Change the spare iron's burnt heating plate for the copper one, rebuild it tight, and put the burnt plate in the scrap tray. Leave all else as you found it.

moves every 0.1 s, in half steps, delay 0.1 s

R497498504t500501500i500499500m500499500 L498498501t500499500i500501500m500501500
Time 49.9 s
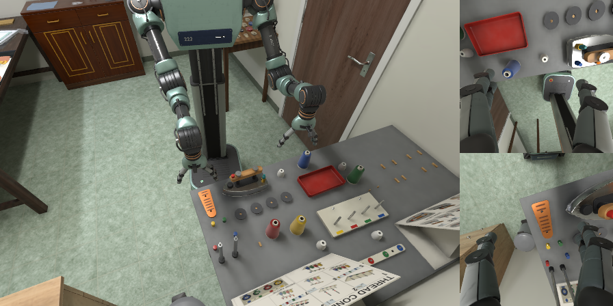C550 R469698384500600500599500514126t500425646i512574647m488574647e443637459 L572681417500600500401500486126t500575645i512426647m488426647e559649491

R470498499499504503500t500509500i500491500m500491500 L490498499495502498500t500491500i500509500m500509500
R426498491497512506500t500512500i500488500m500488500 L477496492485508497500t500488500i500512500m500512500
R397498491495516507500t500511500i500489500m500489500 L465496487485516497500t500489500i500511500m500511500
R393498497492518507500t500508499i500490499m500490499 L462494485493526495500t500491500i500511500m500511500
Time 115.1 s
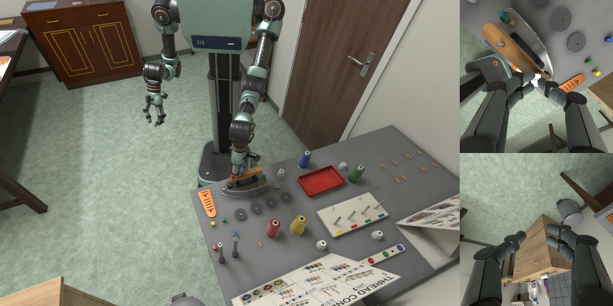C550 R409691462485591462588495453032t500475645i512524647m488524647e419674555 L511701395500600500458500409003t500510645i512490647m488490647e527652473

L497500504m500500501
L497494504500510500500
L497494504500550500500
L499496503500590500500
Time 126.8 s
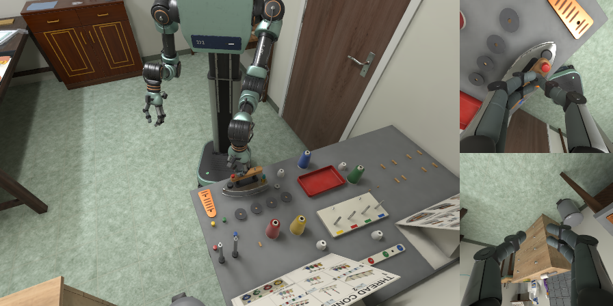C550 R409692462485591462588495453032t500475645i512524647m488524647e419674555 L510701396500600500410500543004t500511646i512491647m488489647e527652473

L501506502500382500500
L501506502500386500500i500496501
L501508502501382502500t500501500m500502500
L499508503501386502500t500502501
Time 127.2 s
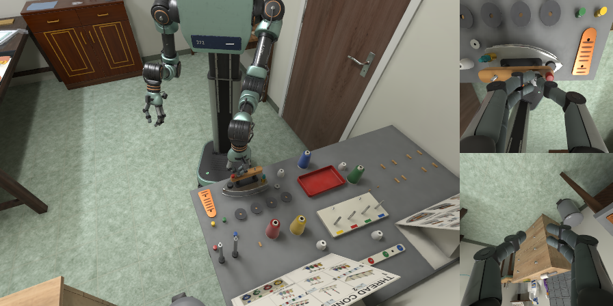C550 R409692462485591462588495453032t500475645i512524647m488524647e419674555 L511701395501600500408500460002t500508644i512489647m488489647e527652473

L499508503500390500500
L499508503500426500500t500502501i500498501m500503500
L499508503500470500500i500499501
hold
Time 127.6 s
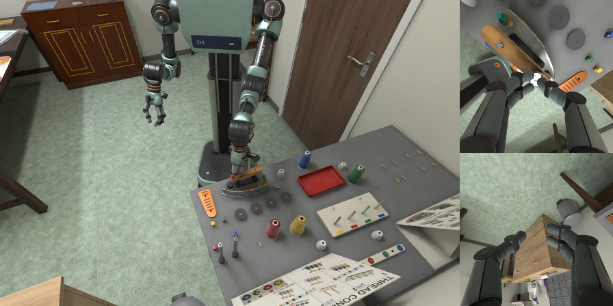C550 R409692462485591462588495453032t500475645i512524647m488524647e419674555 L511701396500600500457500410004t500510645i512489647m488489647e527652472

hold
L499500503
L498494501498506501500i500499500m500503500
L498492501498546501500
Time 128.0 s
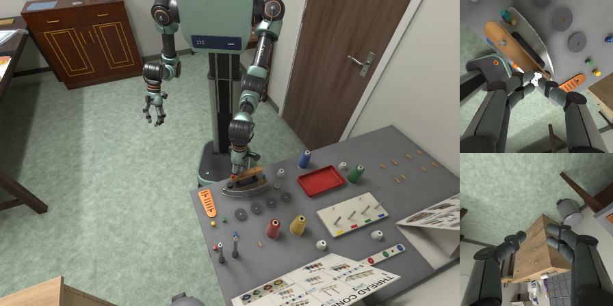C550 R409692462485591462588495453032t500475645i512524647m488524647e419674555 L511701396500600501459501409003t500511646i512489647m488491647e527652473

L501494502500588500500i500501500m500500499
L502496503500608500500i500502500m500498500
L502496503500616500500m500498500
L502498503500614500500i500501499
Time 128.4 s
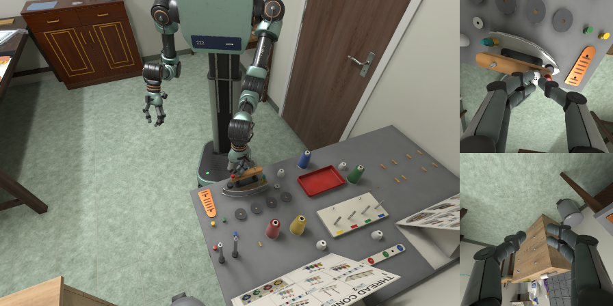C550 R409691462485591462588495453032t500475645i512524647m488524647e419674555 L510700396500600500407500463003t500511646i512490647m488491647e527652473

L501500502500612500500
L501500502500616500500
L501498502500614500500
L501498502501614502500
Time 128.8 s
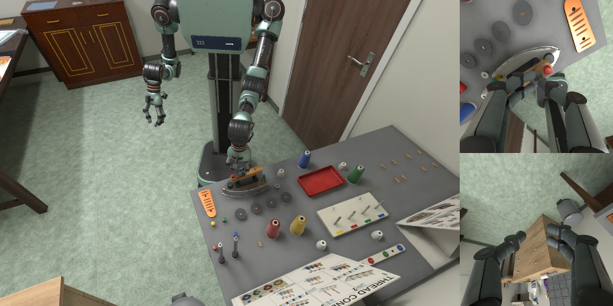C550 R409692462485591462588495453032t500475645i512524647m488524647e419674555 L510700396500600500406500535003t500511646i512490646m488491647e527652473

L502498503501612502500
L502498503500612500500
L501498502498614501500
L501498502500614500500
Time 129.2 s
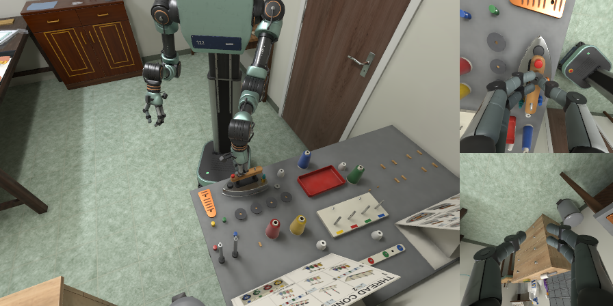C550 R409692462485591462588495453032t500475645i512524647m488524647e419674555 L511700396500600500464500593003t500511646i512490646m488491647e527652473

L501498502500614500500
L501498502500612500500
L501498502500614500500
L501498502500616500500
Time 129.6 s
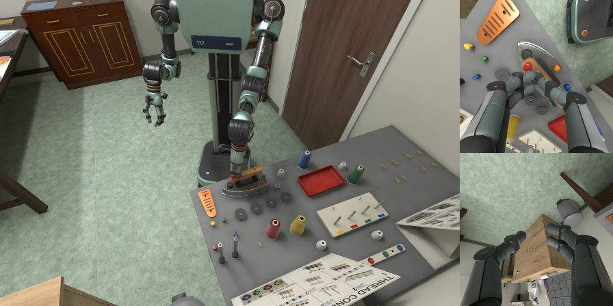C550 R409692462485591462588495453032t500475645i512524647m488524647e419674555 L511700396500600500546500589003t500511646i512490646m488491647e527652473

L501498502500614500500
L501498502500614500500
L501498502500612500500
L502498503500614500500
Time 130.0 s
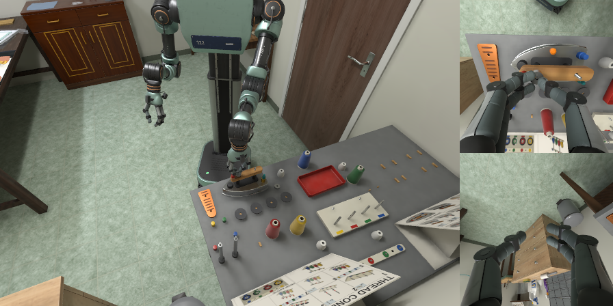C550 R409692462485591462588495453032t500475645i512524647m488524647e419674555 L511700396500600500597500524003t500511646i512490646m488491647e527652473

L502498503500616500500
L501498502500614500500
L501498502500612500500
L501498502500616500500
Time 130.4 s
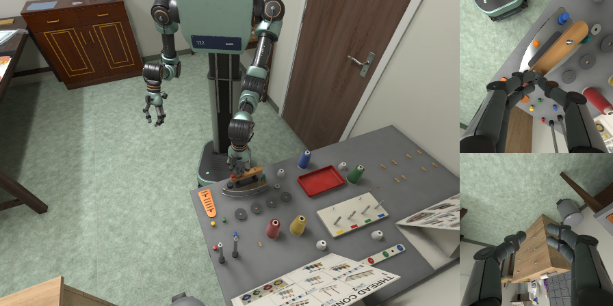C550 R409692462485591462588495453032t500475645i512524647m488524647e419674555 L511700396500600500582500443003t500511646i512490646m488491647e527652473

L501498502500614500500
L501498502500614500500
L501504502500580500500
L502510503
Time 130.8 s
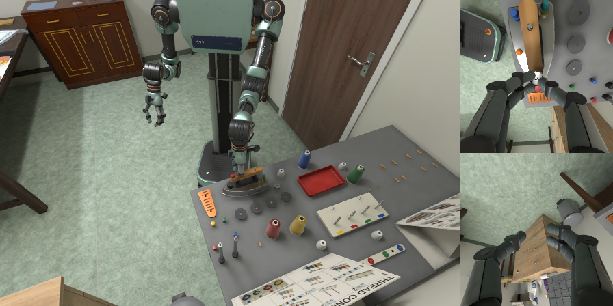C550 R409692462485591462588495453032t500475645i512524647m488524647e419674555 L511700395500600500514500401003t500511646i512490646m488491647e527652473

L502510503500474500500
L501506502500422500500
L501506502500392500500
L501506502500384500500t500499499
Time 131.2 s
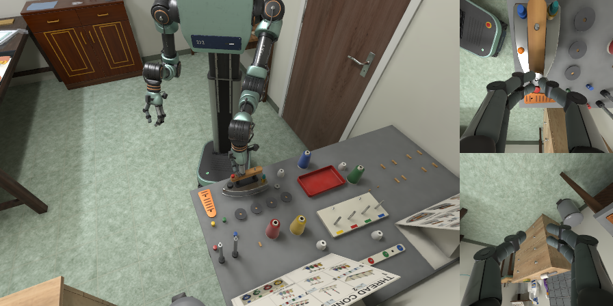C550 R409692463485591462588495453032t500475645i512524647m488524647e419674555 L511701396500600500551500414003t500511646i512491646m488491646e527652473

L501506502500382500500
L501506502500384500500m500499501
L501504502500384500500i500499501
L501504502500382500500t500498499m500498501
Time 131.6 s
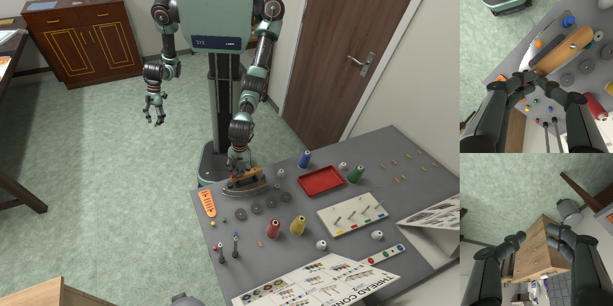C550 R409692462485591462588495453032t500475645i512524647m488524647e419674555 L510701396500600500596500471003t500512646i512491646m488491646e527652473

L501504502500384500500
L501504502500382500500
L501504502500384500500t500497499
L501504502500386500500m500498501
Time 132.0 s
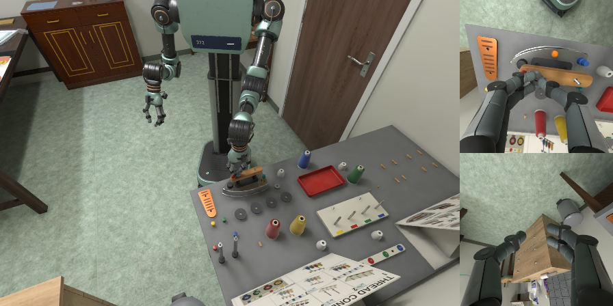C550 R409692462485591462588495453032t500475645i512524647m488524647e419674555 L511701396500600500585500553003t500512645i512491646m488491646e527652473

L501504502500382500500
L501504502500382500500i500498501
L501504502500386500500t500496500i500498502
L501504502500382500500
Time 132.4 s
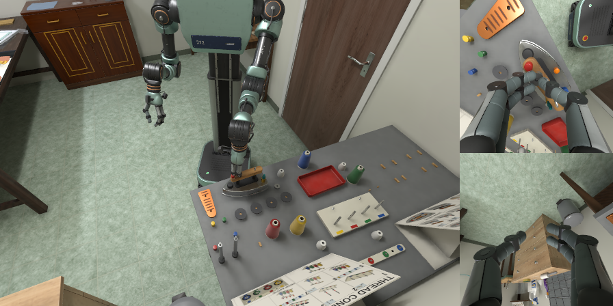C550 R409692462485591462588495453032t500475645i512524647m488524647e419674555 L511701396500600500515500599003t500512645i512491646m488491646e527652473

L501504502501384502500i500497502m500497502
L501506502501384502500m500498501
L501506502500384500500t500497498
L501506502502384499500t500497498
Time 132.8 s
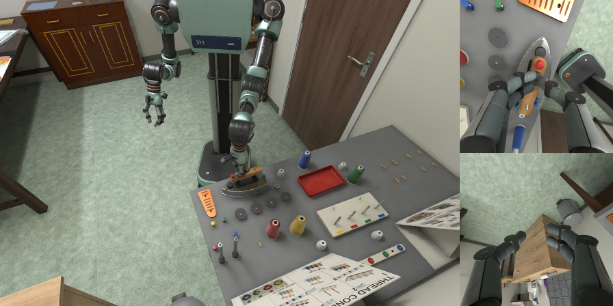C550 R409692462485591462588495453032t500475645i512524647m488524647e419674555 L510701396500600500436500577003t500511647i512492647m488490647e527652473

L501506502500382500500i500496501
L504506503500382500500t500497498
L502506503500384500500
L502506503501384502500
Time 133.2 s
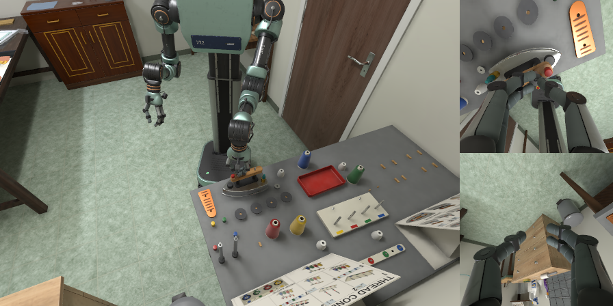C550 R409692462485591462588495453032t500475645i512524647m488524647e419674555 L510701395500600500400500503003t500510645i512491647m488489647e527652473

L502506503501384502500m500500501
L502506503500382500500t500501500m500501500
L500506504500386500500t500502501
L499502503500406500500t500503501
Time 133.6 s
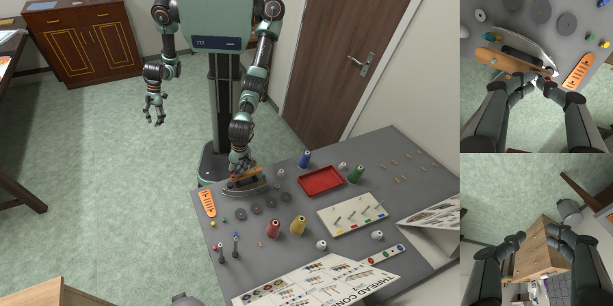C550 R409692462485591462588495453032t500475645i512524647m488524647e419674555 L511701395500600500432500427001t500508644i512490647m488490647e527652473

L499494503500448500500t500502501
L501490502
Li500499500
Li500502499
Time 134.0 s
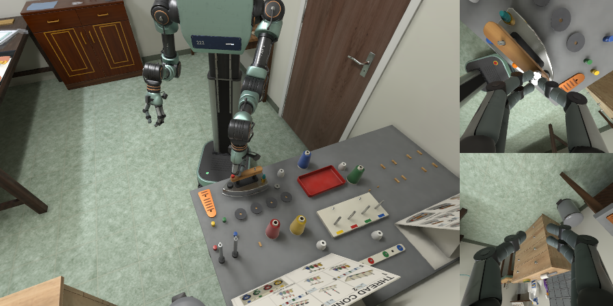C550 R409692462485591463588495453032t500475645i512524647m488524647e419674555 L511700395500600500459500409004t500511645i512488648m488490647e527652473

hold
hold
L499498503500546500500t500508500i500493500m500493500
L499498503500592500500t500515500i500486500m500486500
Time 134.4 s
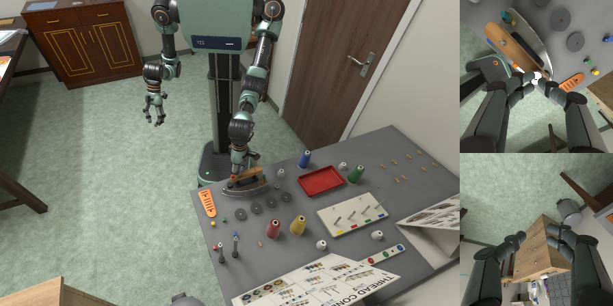C550 R409692462485591462588495453032t500475645i512524647m488524647e419674555 L511700396500600500455500411004t500511645i512490647m488490647e527652473

L502498503500610500500
L502498503500612500500
L502498503500610500500
L501498502501610502500
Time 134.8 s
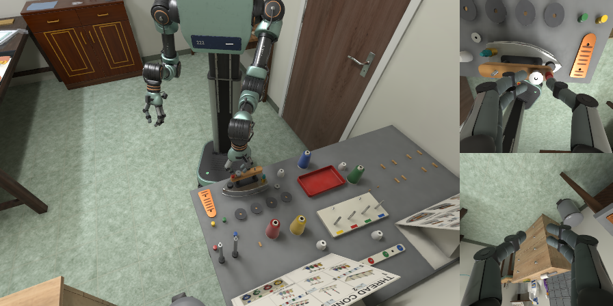C550 R409692462485591462588495453032t500475645i512524647m488524647e419674555 L511700396500600500402500482032t500525645i512476647m488476647e527652473

L501498502501610502500
L501498502498612501500
L501498502498612501500
L501498502500610500500
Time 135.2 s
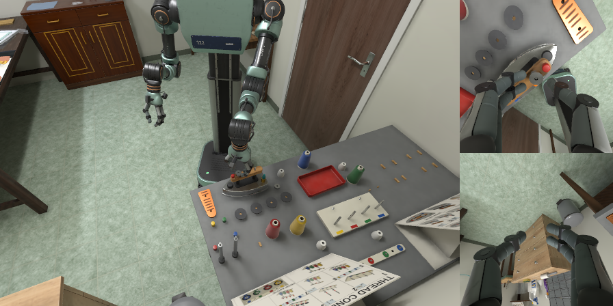C550 R409692462485591462588495453032t500475645i512524647m488524647e419674555 L511700396500600500415500552033t500526645i512476647m488476647e527652473

L501498502500610500500
L501500502500604500500
L501508502498566501500
L501514502
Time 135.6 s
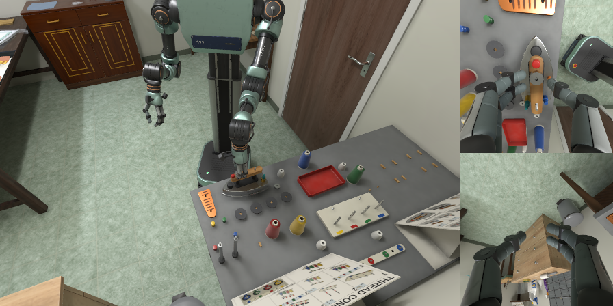C550 R409692462485591462588495453032t500475645i512524647m488524647e419674555 L510700396500600500475500597033t500526645i512476647m488476647e527652473

L502518503500504500500
L502516503
hold
L499502503
